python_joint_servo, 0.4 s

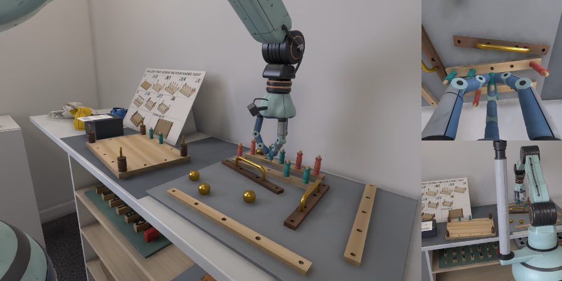R joints 6 41 78 1 53 -61, 577 -61 79, 0 0 -100, 58 81 0, 9, tips 0 -12 146, 12 6 146, -11 7 146. Torso joints 280. Base. Camera 33 -362 284, 69 66 -30, 70 -71 3
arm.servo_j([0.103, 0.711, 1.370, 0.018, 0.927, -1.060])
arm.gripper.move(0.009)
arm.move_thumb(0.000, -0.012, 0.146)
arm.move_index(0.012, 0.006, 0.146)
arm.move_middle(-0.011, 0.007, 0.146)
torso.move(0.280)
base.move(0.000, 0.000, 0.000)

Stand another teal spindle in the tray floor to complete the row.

arm.servo_j([0.051, 0.648, 1.419, 0.008, 0.940, -1.002])
arm.gripper.move(0.000)
arm.move_thumb(0.000, -0.002, 0.141)
arm.move_index(-0.002, -0.001, 0.139)
arm.move_middle(0.002, -0.001, 0.139)
